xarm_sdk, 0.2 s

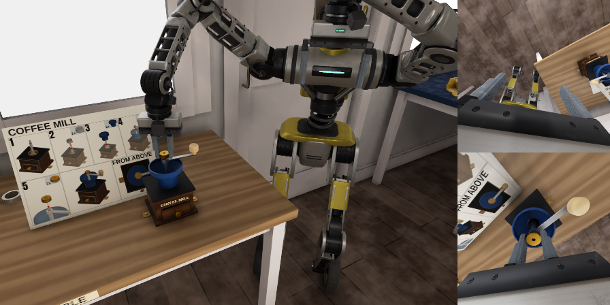R 418 -447 201, 0 0 -100, -26 97 0, 27. L 403 -26 442, 0 0 -100, 0 -100 0, 110. Base. Camera 1094 -90 637, -84 -20 -50, -24 97 0
right.set_servo_cartesian([418.1, -446.8, 200.7, -179.8, 0.1, -165.0])
right.set_gripper_position(207)
left.set_servo_cartesian([402.6, -25.6, 441.6, 180.0, 0.0, 0.0])
left.set_gripper_position(850)
base.move(0.0, 0.0, 0.0)

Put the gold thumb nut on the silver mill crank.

right.set_servo_cartesian([418.0, -446.7, 198.8, -179.8, 0.1, -165.5])
right.set_gripper_position(132)
left.set_servo_cartesian([402.9, -26.3, 441.5, 180.0, 0.0, 0.0])
base.move(-0.2, 0.0, 0.0)
